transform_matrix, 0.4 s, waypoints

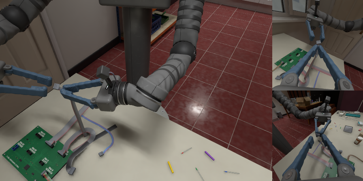R 576 -177 220, -20 92 -33, 97 24 9, 31. L 570 -114 202, -5 -98 -17, -100 4 6, 0. Camera 913 159 593, -69 -13 -71, -17 98 -1
right matrix: -0.161 0.967 -0.196 0.576 0.300 0.237 0.924 -0.177 0.940 0.089 -0.328 0.220; gripper: 0.031
left matrix: 0.054 -0.997 -0.046 0.570 -0.176 0.036 -0.984 -0.114 0.983 0.061 -0.173 0.202; gripper: 0.000

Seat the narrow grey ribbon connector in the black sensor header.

right matrix: 0.244 0.942 -0.230 0.573 0.512 0.077 0.856 -0.161 0.824 -0.327 -0.463 0.221; gripper: 0.028
left matrix: 0.053 -0.998 -0.046 0.570 -0.175 0.036 -0.984 -0.114 0.983 0.061 -0.173 0.201
